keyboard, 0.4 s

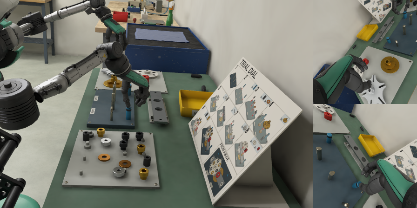R -41 438 999, -1 100 2, 85 0 52, 24, tips 14 27 124, 24 65 126, 6 66 126, -10 41 66, -21 40 59. L -159 366 1438, 0 100 0, -93 0 37, 35, tips 15 -21 124, 23 -72 125, 6 -72 125, -10 -40 66, -21 -39 60. Base. Camera 505, 3 40 92, 100 -9 0

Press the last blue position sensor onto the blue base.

R> a2 r18 s2 x1 thumb 1 -2 0 index 0 2 0 middle 0 1 0
